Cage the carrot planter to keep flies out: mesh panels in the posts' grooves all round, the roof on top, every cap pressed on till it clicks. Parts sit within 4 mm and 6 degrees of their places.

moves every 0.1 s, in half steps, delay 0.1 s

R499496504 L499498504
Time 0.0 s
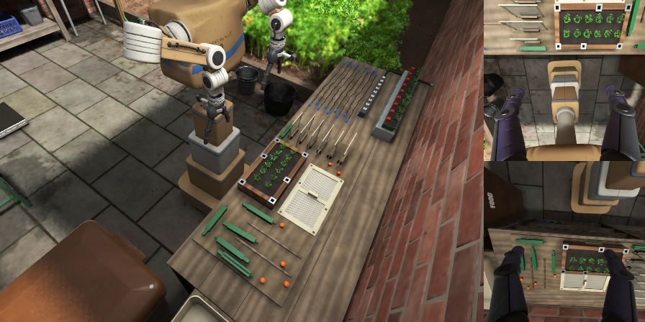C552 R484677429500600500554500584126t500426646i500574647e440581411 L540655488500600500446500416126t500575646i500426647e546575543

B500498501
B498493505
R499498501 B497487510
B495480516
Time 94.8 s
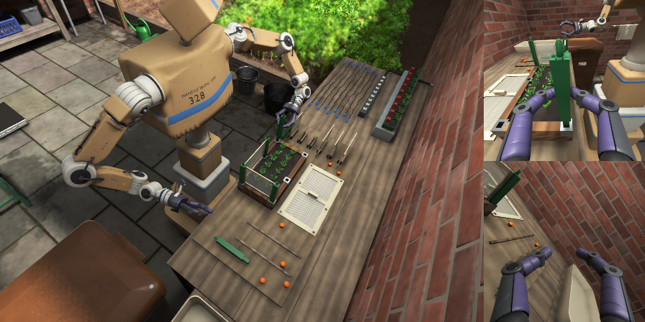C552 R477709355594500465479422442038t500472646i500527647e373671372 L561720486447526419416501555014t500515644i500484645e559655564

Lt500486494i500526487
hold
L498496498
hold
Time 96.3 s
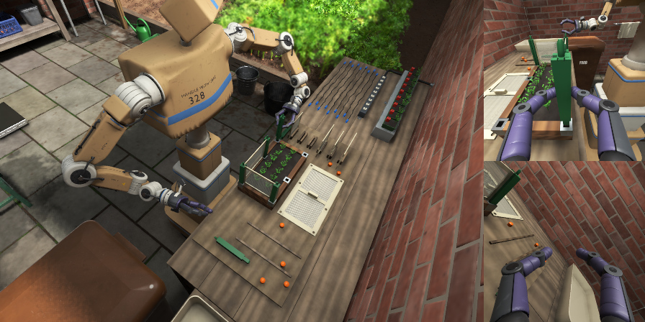C552 R477709355594500465479422442038t500472646i500527647e373671372 L561721486448527419416501554015t500516645i500484645e558655564

L498508500
L498508502
L498508502
L498508500
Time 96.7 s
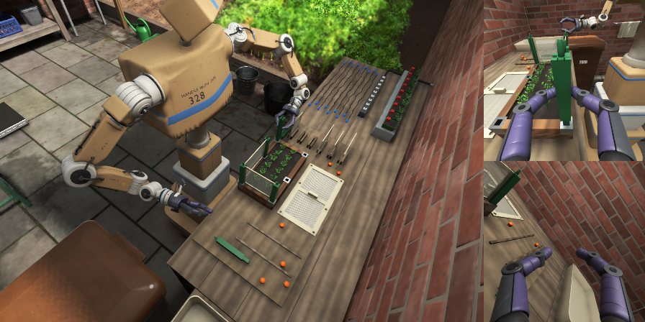C552 R477709355594500465479422442038t500472646i500527647e373671372 L561724486448527419416501554015t500516645i500484645e558657563

L498508500
L498508500
L496508501t500480490i500531483
L496508501t500476488i500536479
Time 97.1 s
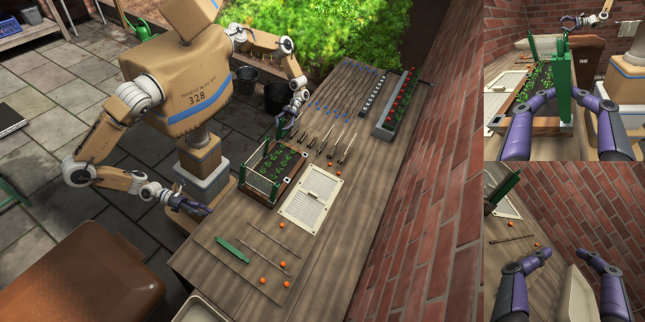C552 R477709355594500465479422442038t500472646i500527647e373671372 L561726486448527419416501554015t500516645i500484645e558659562

L498508500t500473485i500540474
L500506500t500470482i500544469
L498508502t500466479i500547464
L498508502t500465478i500549461
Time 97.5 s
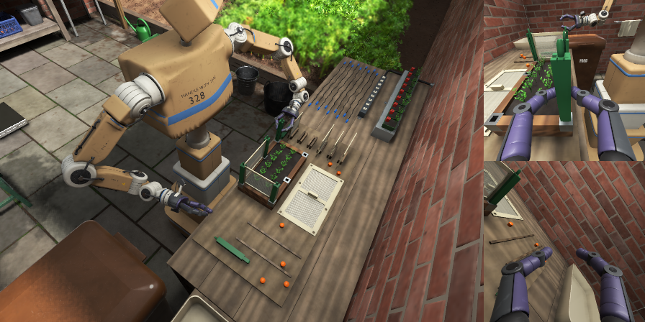C552 R477709355594500465479422442038t500472646i500527647e373671372 L561728486448527419416501554014t500515644i500484645e558660561

L498508500t500466478
L498506500
hold
L498498500
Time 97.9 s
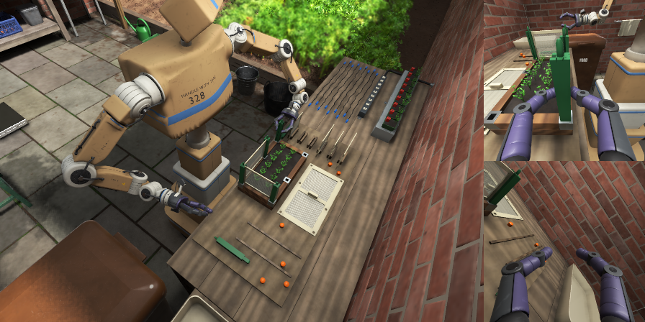C552 R477709355594500465479422442038t500472646i500527647e373671372 L561730486448527419416501554014t500515644i500484645e558661560

hold
L500498502
hold
hold
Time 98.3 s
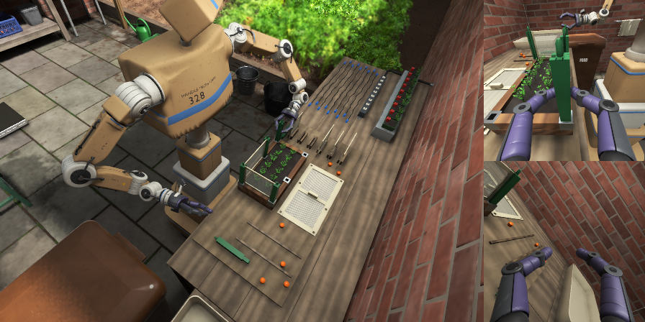C552 R477709355594500465479422442038t500472646i500527647e373671372 L561730486448527419416501554014t500515644i500484645e558661560

hold
Lt500469481i500546466
Lt500485493i500524488
Lt500501500i500500501
Lt500503500i500498500
Lt500504500i500496500
Lt500508500i500491500
Lt500510501i500490500
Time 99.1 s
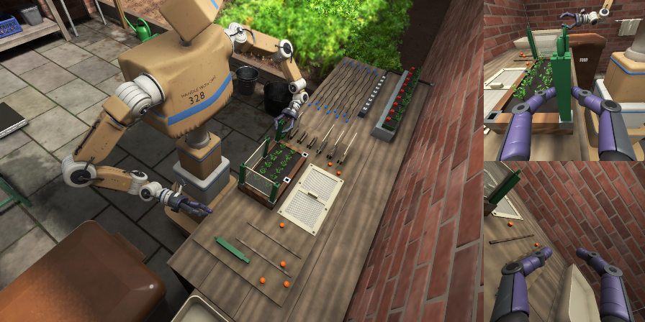C552 R477709355594500465479422442038t500472646i500527647e373671372 L561730486448527419416501554021t500519645i500481646e558661560

Lt500507501i500493501
hold
L503494510
L511490521
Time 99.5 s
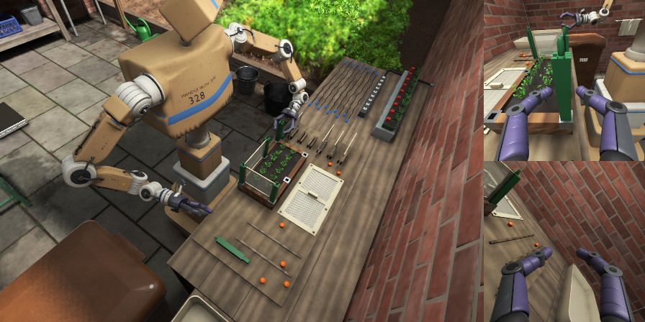C552 R477709355594500465479422442038t500472646i500527647e373671372 L561730486448527419416501554038t500527646i500473647e558661560

L518484532
L522480539499500496500t500499501i500502500
L524478539494504483500t500496501i500505500
L523476533487510465500i500505500
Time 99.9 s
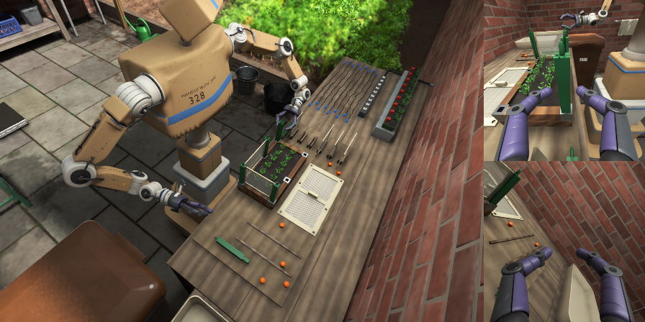C552 R477709355594500465479422442038t500472646i500527647e373671372 L565728492448528419416502554038t500527646i500473647e558659562

L522476527481516450500t500494500i500505500
L522478525479522438500t500497500
L521482521479524434500t500489496i500515495
L519482520477528433500t500497499i500503499
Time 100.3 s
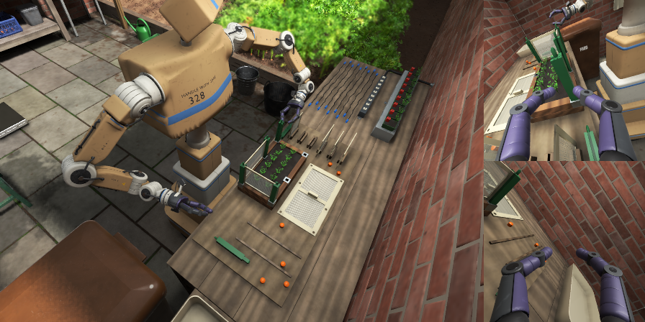C552 R477709355594500465479422442038t500472646i500527647e373671372 L571723499451537421433541561025t500521646i500479647e560649566

L516484516479530434500t500490496i500514495
L516486516479532434500t500504502i500495503
L516488514481534436500i500495502
L516490514481536436500e500476502
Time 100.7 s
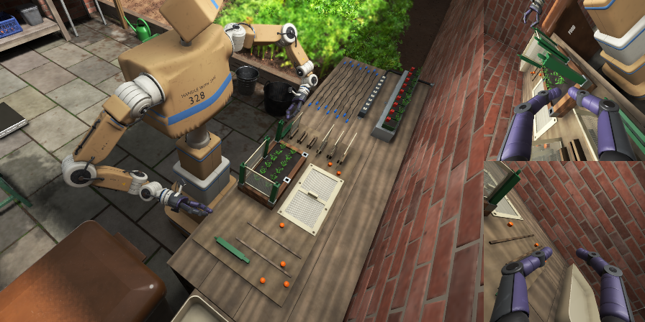C552 R477709355594500465479422442038t500472646i500527647e373671372 L575721502454546424469571563008t500514644i500489644e561643566

L514490514481538436500e501476504
L514490514483540438500e504478501
L516490512486544439500e507478493
L514490510486546441500e505482493
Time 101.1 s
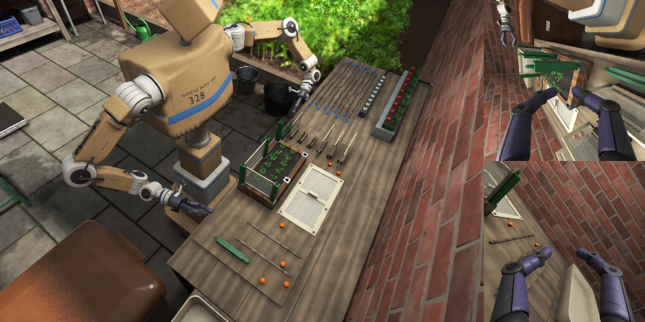C552 R477709355594500465479422442038t500472646i500527647e373671372 L579720505458558430527581551022t500520646i500481646e561637567

L514492510486548441500e503484494
L514494510486550443500e505488491
L514494510488552445500e507488489
L514494510491552447500e505490491
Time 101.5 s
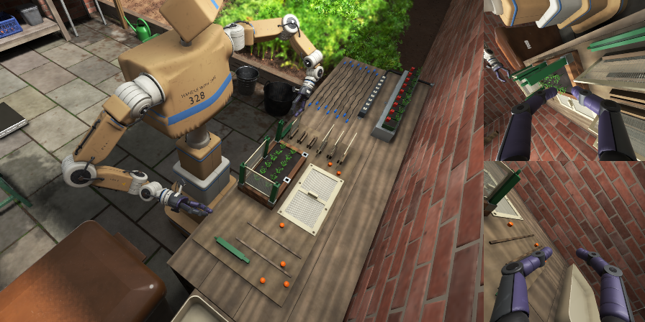C552 R477709355594500465479422442038t500472646i500527647e373671372 L583719508462568438572564526022t500520646i500481646e562634566

L514494510491554447500e503492494
L511498509491558451500e508496487
L511500509492560453500e508496483
L511500509492560455500e506496485
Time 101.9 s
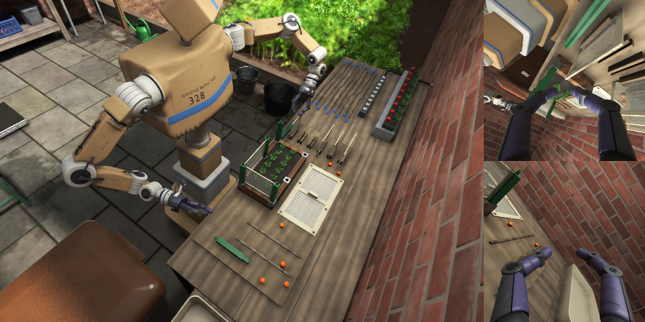C552 R477709355594500465479422442038t500472646i500527647e373671372 L586719510466578448594533488022t500520646i500481646e563633564

L511502509494558458500e508498485
L509506509495554464500e510504485
L507510505496540474500
L505512503498526482500
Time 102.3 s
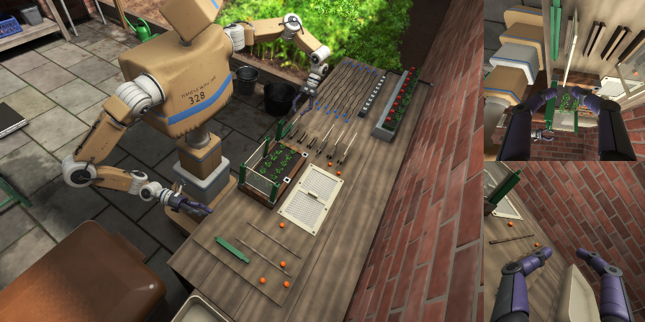C552 R477709355594500465479422442038t500472646i500527647e373671372 L589721512469585457586506450022t500520646i500481646e564633561

L500508502501514490500
hold
hold
hold
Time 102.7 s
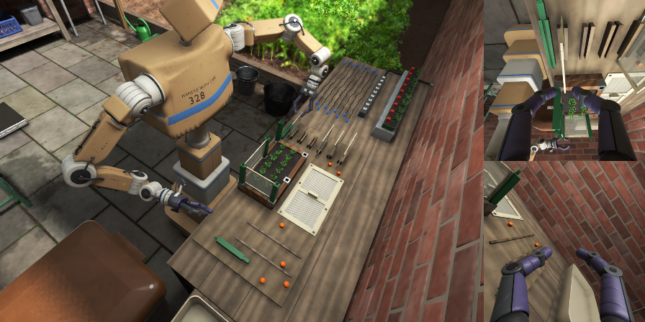C552 R477709355594500465479422442038t500472646i500527647e373671372 L589722512471587459582500442022t500520646i500481646e564633561

hold
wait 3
L496512501
L496526501498500500500
L498536500
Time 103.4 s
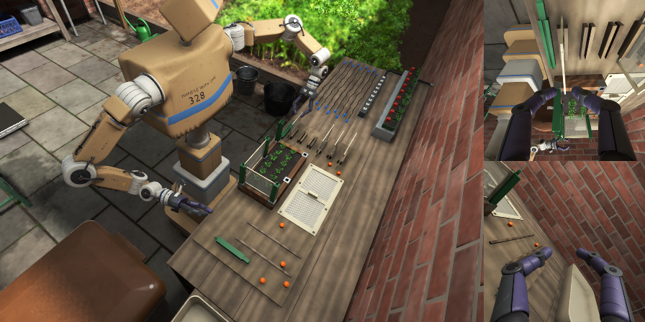C552 R477709355594500465479422442038t500472646i500527647e373671372 L589725512471586459582500442022t500520646i500481646e564634560

L498538500500498500500t500495500i500504500
L498534502
L498524502t500495500i500504500
L498512500t500495500i500504500
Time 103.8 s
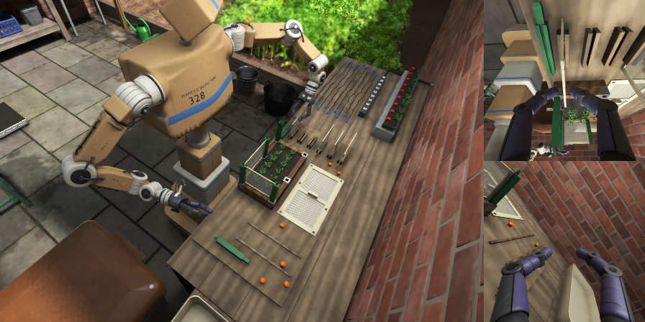C552 R477709355594500465479422442038t500472646i500527647e373671372 L589732512471586459582501443015t500516646i500484646e565638558

Lt500495500i500504500
Lt500495500i500504500
Lt500495500i500504500
Lt500495500i500504500
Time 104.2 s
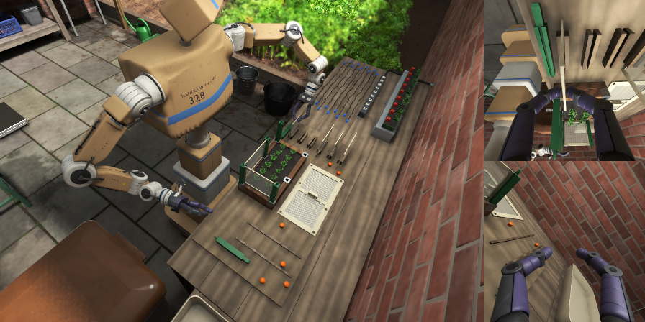C552 R477709355594500465479422442038t500472646i500527647e373671372 L589733512471586459582501443004t500509646i500489646e565639558

Lt500495500i500504500
Lt500493497i500509496
Lt500479487i500531481
L498496500t500468475i500546462
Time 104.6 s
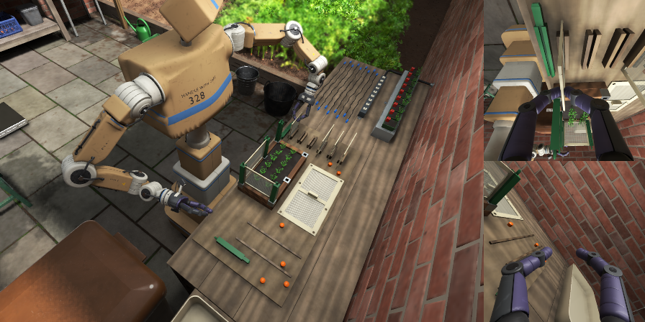C552 R477709355594500465479422442038t500472646i500527647e373671372 L589733512471586459582501443000t500505646i500490646e565639558

L498484500t500465472i500549456
L498466500i500549456
L498444500t500467474
L495428497
